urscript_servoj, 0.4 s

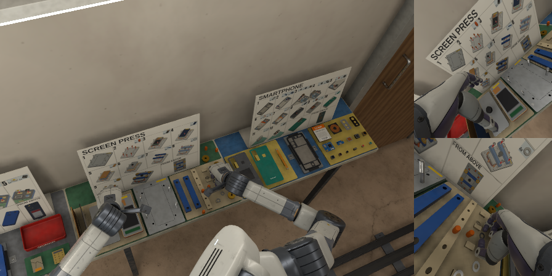R joints 15 43 -40 107 15 -62 47, 516 -235 2, 3 0 -100, 100 1 3, 9, tips 17 29 106, 18 62 108, 7 44 68, -10 42 60, -22 40 54. L joints 35 41 -43 128 31 -90 47, 480 150 172, 0 0 -100, -99 17 0, 96, tips 15 12 123, 21 -106 124, 4 -106 125, -13 -107 122, -28 -104 102. Torso joints 812. Base. Camera -12 158 1404, 44 -27 -86, -40 -91 8
servoj([0.2652, 0.7458, -0.6907, 1.8702, 0.2574, -1.0752, 0.8204]) # right
rq_move(231) # right
set_thumb([0.017, 0.029, 0.106]) # right
set_index([0.018, 0.062, 0.108]) # right
set_middle([0.007, 0.044, 0.068]) # right
set_ring([-0.010, 0.042, 0.060]) # right
set_little([-0.022, 0.040, 0.054]) # right
servoj([0.6075, 0.7226, -0.7581, 2.2411, 0.5399, -1.5784, 0.8268]) # left
rq_move(0) # left
set_thumb([0.015, 0.012, 0.123]) # left
set_index([0.021, -0.106, 0.124]) # left
set_middle([0.004, -0.106, 0.125]) # left
set_ring([-0.013, -0.107, 0.122]) # left
set_little([-0.028, -0.104, 0.102]) # left
set_torso([0.812])
set_base([0.000, 0.000, 0.0000])

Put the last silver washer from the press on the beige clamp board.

servoj([0.2736, 0.7552, -0.6838, 1.8956, 0.2729, -1.1007, 0.8182]) # right
rq_move(227) # right
set_thumb([0.018, 0.028, 0.106]) # right
set_index([0.017, 0.064, 0.108]) # right
set_ring([-0.010, 0.042, 0.059]) # right
set_little([-0.021, 0.041, 0.054]) # right
set_base([0.000, 0.000, 0.0001])
